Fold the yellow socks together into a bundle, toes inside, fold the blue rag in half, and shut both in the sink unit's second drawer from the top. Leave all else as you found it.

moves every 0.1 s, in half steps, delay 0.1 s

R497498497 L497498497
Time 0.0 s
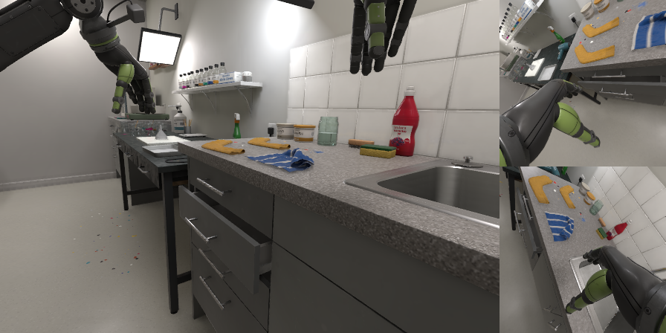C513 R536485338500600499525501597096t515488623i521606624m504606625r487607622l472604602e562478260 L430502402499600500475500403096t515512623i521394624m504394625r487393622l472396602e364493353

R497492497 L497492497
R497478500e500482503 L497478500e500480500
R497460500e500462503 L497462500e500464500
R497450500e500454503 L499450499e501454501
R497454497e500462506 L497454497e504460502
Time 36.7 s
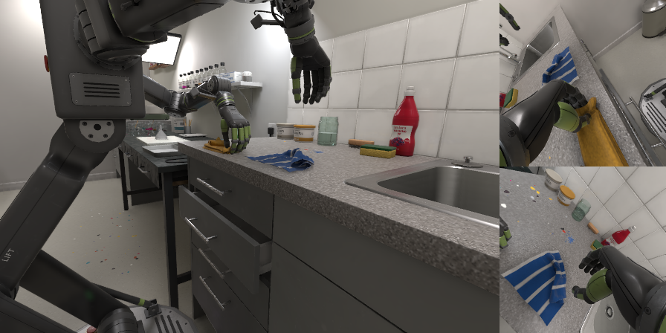C513 R531494415500600500561500579038t515520624i521574625m504573626r488574622l472576609e500461323 L482533453496600504439494579009t516466624i521438625m504444626r488439621l472440609e419498524

L493504507t499498501i500505500m500506500r500504500l500505500
Lt499498501i500506500m500506500r500504500l500505500
L496502504t500497500i500506499m500506499r500504500l501505500
Lt500495500i500507500m500506499r500504500l501505500
L496500501t500497499i500507499r500504500l501505500
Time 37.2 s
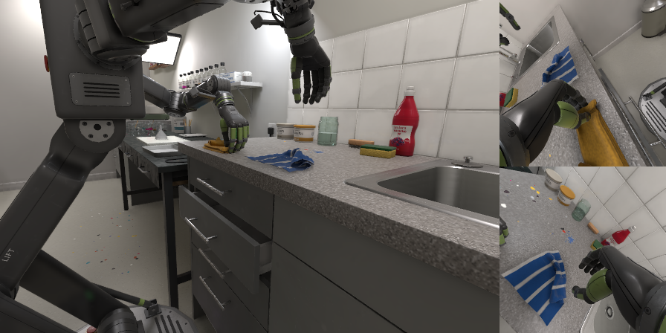C513 R531495415500600500561500579038t515520624i521574625m504573626r488574622l472576609e500461323 L481532454496600505439494579003t515464625i521443626m504448627r488444621l472447609e418498524

L494496503t500498499i499508498m501503498r500504500l500503500
L490484510497502497500t500493498m501505498r500507500
L487466518493504493500t501484496i499508497m501506497
L484452524490506493500t502477493i499511496m500508497
L482448525487506493500t502475491i499512495m501508496
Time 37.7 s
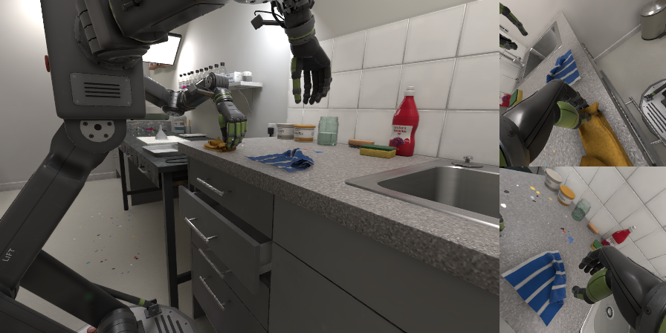C513 R531495415500600500561500579038t515520624i521574625m504573626r488574622l472576609e500461323 L480528456499600502441498580001t515465625i521447626m504450627r488452622l472451609e416497526

L481446526487506493500i499513495
L479448531489508491500
R497498500 L476454536485510490500
L471464542482510490500m500509495
L468474547482512490500
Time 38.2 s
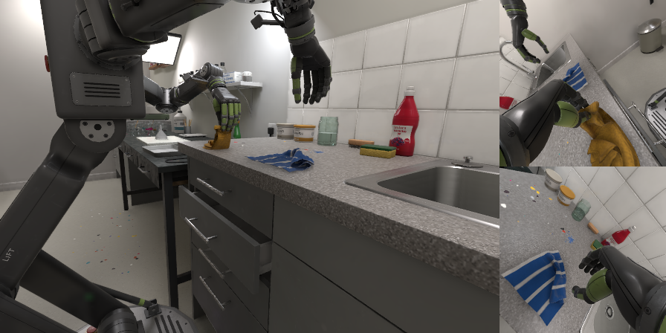C513 R531495415500600500561500579038t515520624i521574625m504573626r488574622l472576609e499461323 L475515464507599488447514584000t516463625i522446626m505449627r488453621l472451609e406494533

L466484551481514488500
L467494553479514490500
L469504554480514491500
L473514550480512491500
L477524546482510492500e455514499
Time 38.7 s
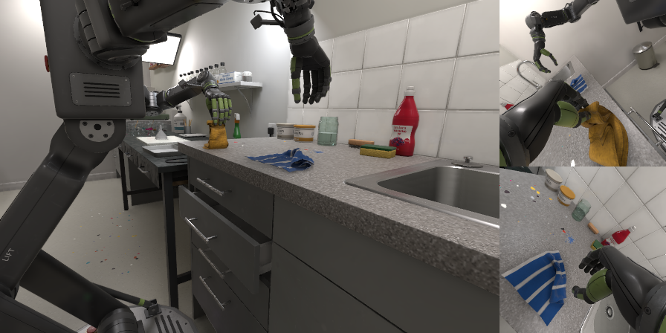C513 R531494415500600500561500579038t515520624i521574625m504573626r488574622l472576609e499461323 L466513478515593467461536585000t516463625i522446627m504450627r488453621l472451609e384499536

L482530542486508494500
L483532538487508495500
L486534529487506495500
L491534522490504495500
L494530514494502497500
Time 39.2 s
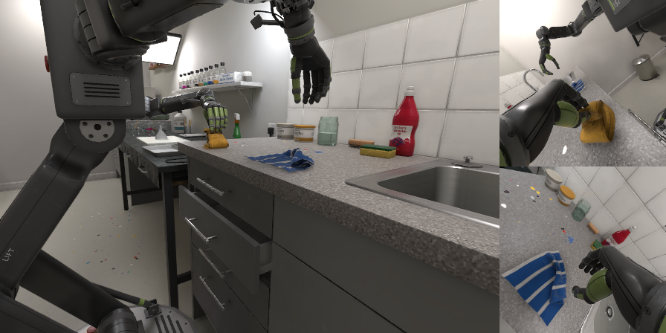C513 R531494415500600500561500579038t515520624i521574625m504573626r488574622l472576609e499461323 L463522487518587455469549582000t516462625i522446627m504450627r488453621l472451609e377503534

L494522505
L496512501
L499502501500500500500
hold
hold
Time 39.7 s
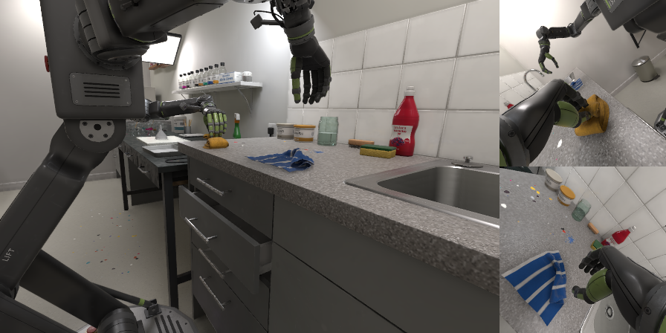C513 R531494415500600500561500579038t515520624i521574625m504573626r488574622l472576609e499461323 L462525488518587453469550581000t516462625i522446627m504450627r488453621l472451609e376505534

hold
L497492503t501478492
L494482508t500487495i498506497m500501497r499493501l498494501
L491466517t499504499i499492500m499485501r499484501l497484501
L488454522t499516500i499488499m500482500r499473502l500474500
L490448521506494503500t499520500i500481500m500480499r500482500l501480499
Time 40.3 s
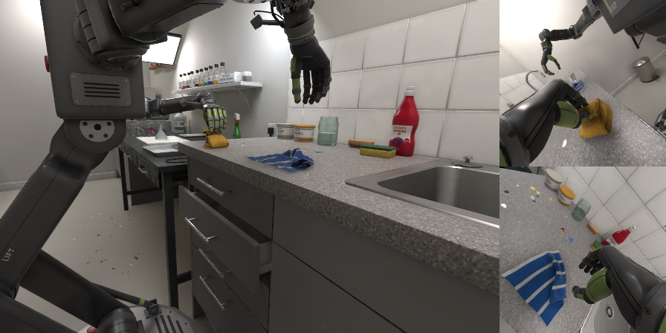C513 R531494415500600500561500579038t515520624i521574625m504573626r488574622l472576609e499461323 L462520490518587454469550581005t516463624i521442626m503442627r487443622l470441610e376503534

L492450515514488506500i500485499r501491499l502489499
L496458507522484509500t500506499i500492499r501496498l501496499
L497468500524484511500i500499499m500499499l501498500
L499472496524482513500e504460516
L499474493524482513500r500499500
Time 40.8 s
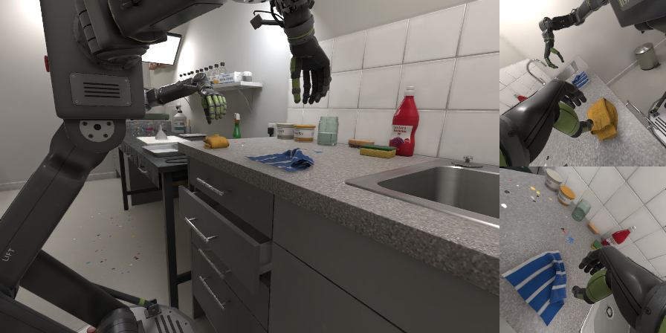C513 R531494415500600500561500579038t515520624i521574625m504573626r488574622l472576609e499461323 L460509493516594471456533583038t515480624i521426625m504427625r488427621l472424609e374494538

L500472494524482513500
L500474494522480515500
L500474494522480515500
L502476496519482515500
L500482497514488512500
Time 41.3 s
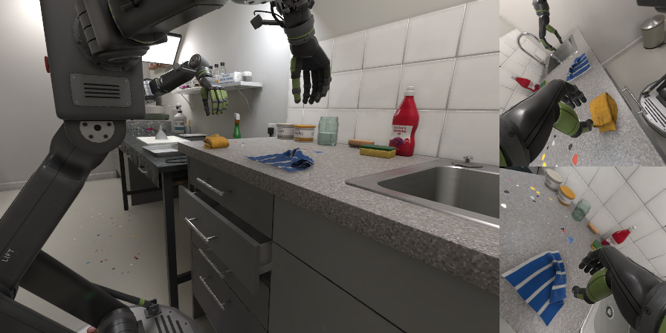C513 R531494415500600500561500579038t515520624i521574625m504573626r488574622l472576609e500461323 L460503493505600494438508578038t515480624i521427625m504427625r488426621l472424609e380485541

L499488499510492507500
hold
hold
L496498498500500500500
hold
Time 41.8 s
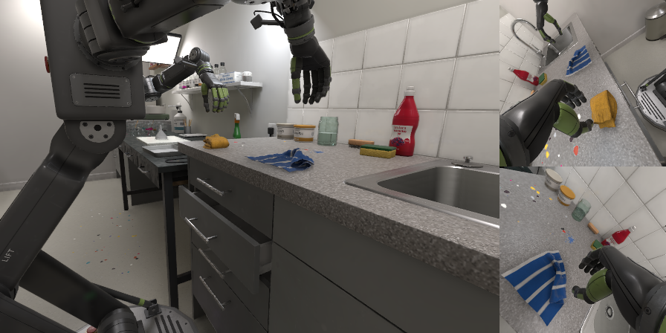C513 R531494415500600500561500579038t515520624i521574625m504573626r488574622l472576609e499461323 L460501493500600500434500575038t515480624i521427625m504427625r488426621l472424609e384482541

hold
hold
B494496501
B483489501
B471480502
B461474503
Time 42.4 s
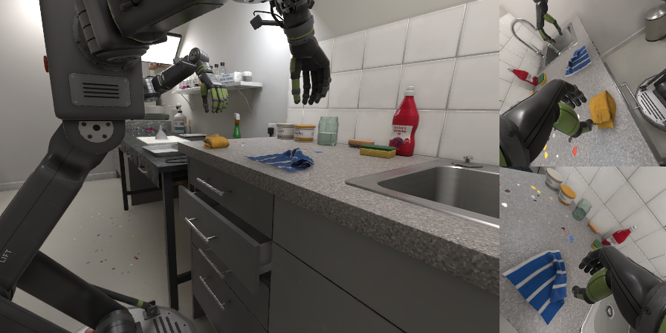C513 R530495413500600499561501579038t515520624i521574625m504573626r488574622l472576609e498461320 L459502492500600499434501575038t515480624i521427625m504427625r488426621l472424609e382482538

B454469504
B450467504
B450466504
B453469504
L503502506 B459473503
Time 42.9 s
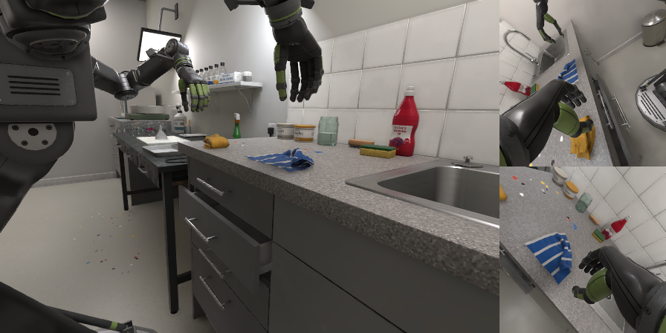C513 R518494386500600500560500580038t515520624i521574625m504573626r488574622l472576609e488461294 L446501463500600500433500574038t515480624i521427625m504427625r488426621l472424609e369482511

B468479503
B479485502
B490493501
hold
hold
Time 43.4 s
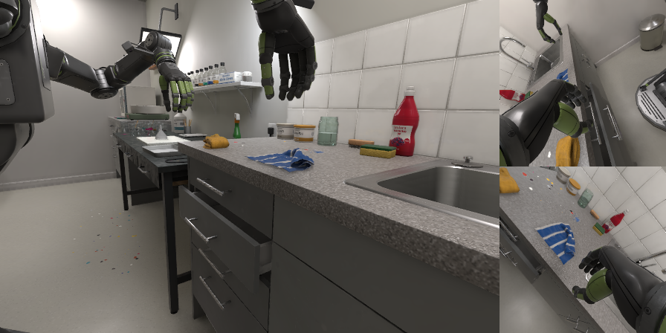C513 R511494369500600500560500580038t515520624i521574625m504573626r488574622l472576609e482461278 L438501446501600500432500573038t515480624i521427625m504427625r488426621l472424609e361482493

hold
hold
hold
hold
hold
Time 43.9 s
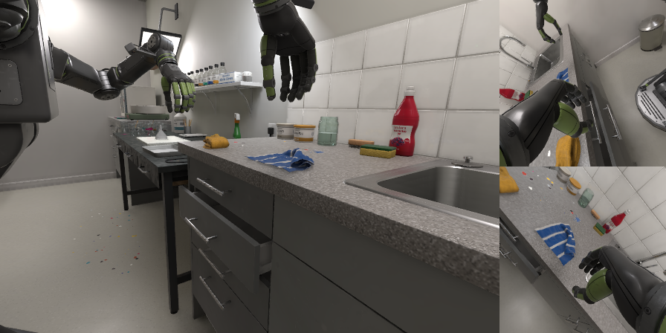C513 R511495371500600500559500580038t515520624i521574625m504573626r488574622l472576609e482461278 L439501448500600500432500573038t515480624i521427625m504427625r488426621l472424609e361482494

hold
hold
R505504511503502500500 L517504492500498500500
R514510523506504500500 L539508483500494500500
R526518536510508499500 L564514475499490501500
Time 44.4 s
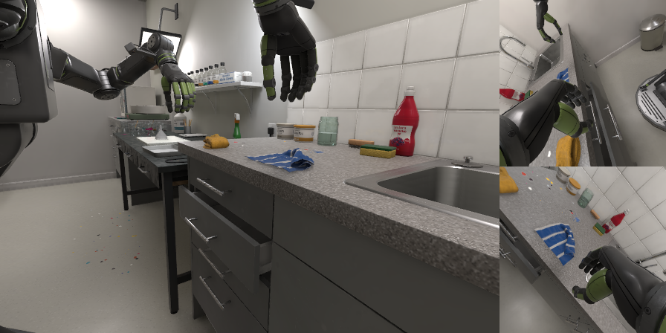C513 R512495372500600501560499580038t515520624i521574625m504573626r488574622l472576609e482461278 L440502447500600500432500573038t515480624i521427625m504427625r488426621l472424609e363483493

R534524548513510499500 L584518470499486501500
R537528553513510499500 L593522464499486501500
R538528555514510498500 L593522464497486500500
R535526555514510498500 L590520464497486500500
R534526553514510498500 L590520464497486500500
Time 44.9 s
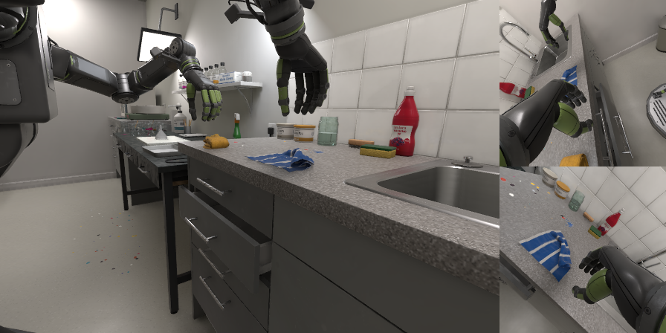C513 R521502385501599511566491574038t515520624i521574625m504573626r488574622l472576609e488463287 L463507439498600498424500565038t515480624i521427625m504427625r488426621l472424609e384486488

R534526553514510498500 L592522463499486501500
R535526555514510498500 L593522464499484501500
R537526556514510498500e519512546 L593522464499484499500
R535528555513510496500 L591522466499486499500
R534528553514510495500 L590522467497486500500
